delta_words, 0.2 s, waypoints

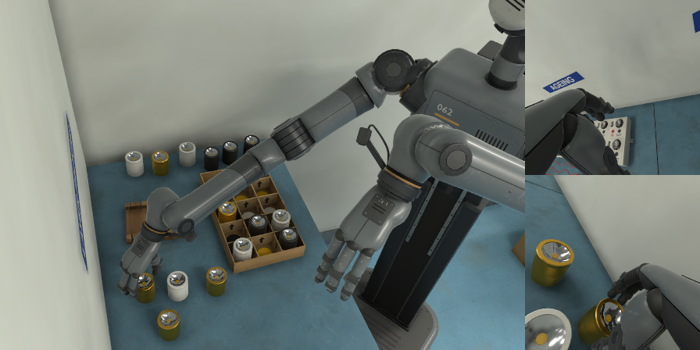R -200 1120 687, 0 100 0, -61 0 -79, 62, tips 17 7 124, 27 86 125, 6 86 125, -13 40 66. L 197 651 462, 0 100 0, 63 0 78, 96, tips 17 13 122, 29 -106 123, 6 -107 125, -18 -107 121. Base. Camera 1186, 7 71 70, 100 -9 0

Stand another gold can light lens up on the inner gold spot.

R right 0 close 9t500505500i500495500m500495500r500500500 L right 0 B500500500
